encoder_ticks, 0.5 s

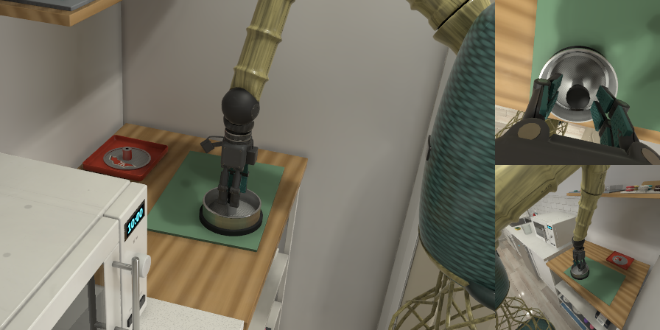R joints 125 15 20 120 106 26 71, 609 -152 83, 0 0 -100, 1 -100 0, 62. Torso joints 817. Base. Camera 311 1070 860, 19 -85 -48, -96 -26 8
3465,2224,2272,3408,3249,2338,2858,62,817,0,0,2048

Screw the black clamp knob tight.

3433,2298,2334,3407,3173,2422,2199,62,818,0,0,2048
